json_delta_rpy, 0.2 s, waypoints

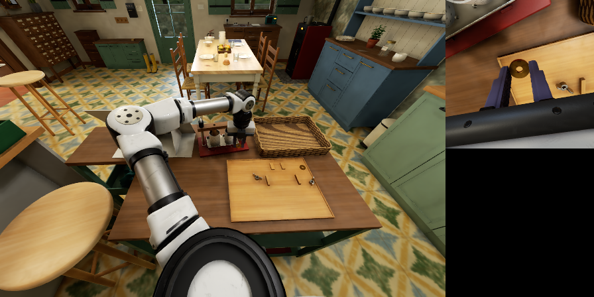R 736 -99 113, 0 0 -100, -5 -100 0, 27. Base. Camera 250 -3 609, 68 -3 -73, -4 -100 0

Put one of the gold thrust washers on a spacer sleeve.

{"arm": {"position": {"x": 32.8, "y": -8.6, "z": 54.9}, "rotation": {"roll": 0.1, "pitch": 0.0, "yaw": 0.0}, "grip": 0.00}, "base": {"forward": -0.1, "left": 0.0, "turn_left": 0.0}}
